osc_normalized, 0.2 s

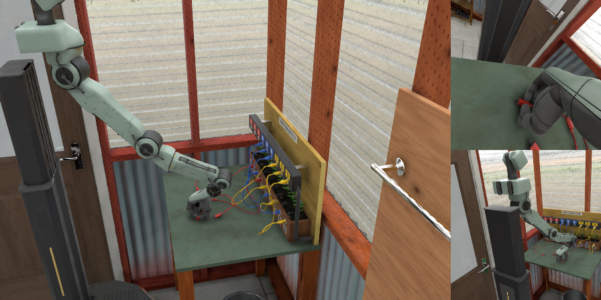R 522 -88 1, -2 -2 -100, -73 68 0, 1, tips 22 40 129, 24 68 131, 8 52 89, -13 48 79. Base. Camera 356 -1622 1121, 17 88 -45, 98 -20 -2

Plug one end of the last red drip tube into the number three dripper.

[0.001, 0.000, 0.011, 0.000, 0.000, 0.000, 1.00, 0.010, 0.102, -0.057, 0.017, -0.087, -0.060, 0.000, -0.006, -0.019, 0.000, 0.000, -0.020, 0.000, 0.000, 0.000]
